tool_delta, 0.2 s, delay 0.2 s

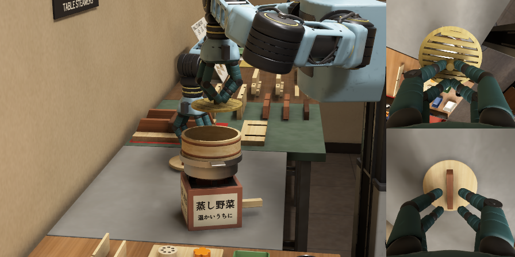R -4 544 1784, 0 100 0, 85 0 -52, 25, tips 19 -21 131, 19 21 131, -19 21 131, -19 -21 131. L 58 329 1421, 0 100 2, 96 -1 29, 9, tips 18 12 130, 19 -13 131, -19 -7 128, -19 5 128. Base. Camera 1471, 0 27 96, 100 1 0

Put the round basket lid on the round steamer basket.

R500500500500500500501t500500500i500500500m500500500r500500500 L469476544501498497491t500493497i500512495m500506497r500494497 B500500500
